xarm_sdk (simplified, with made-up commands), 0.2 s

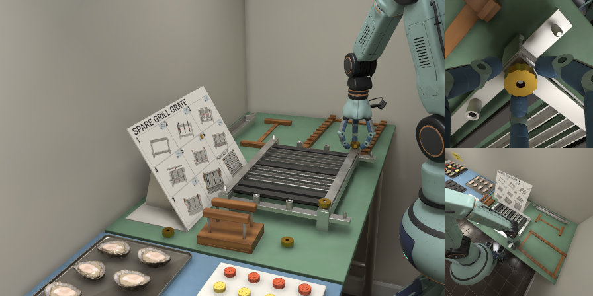R 155 -289 80, 0 1 -100, 6 100 1, 36, tips 0 -26 147, 22 12 146, -22 13 147. Base. Camera 328 1188 664, 16 -91 -38, -99 -15 -4
arm.set_servo_cartesian([155.2, -289.3, 80.1, 179.6, -0.1, 176.7])
arm.set_gripper_position(213)
arm.move_thumb(0.0, -25.9, 146.7)
arm.move_index(22.4, 12.5, 146.2)
arm.move_middle(-22.2, 13.1, 147.0)
base.move(0.0, 0.0, 0.0)

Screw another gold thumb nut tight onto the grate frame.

arm.set_servo_cartesian([155.2, -289.1, 80.1, 179.6, -0.1, 187.6])
arm.set_gripper_position(211)
arm.move_thumb(0.0, -25.8, 146.7)
arm.move_index(21.7, 12.3, 146.1)
arm.move_middle(-22.5, 12.4, 146.9)
base.move(-0.1, -0.1, 0.0)
